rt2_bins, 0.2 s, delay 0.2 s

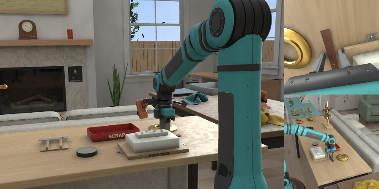R 594 -61 12, 0 0 -100, -100 8 0, 41. Camera -488 480 374, 92 -37 -15, -38 -93 -2

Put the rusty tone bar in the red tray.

0 128 128 131 128 128 128 252
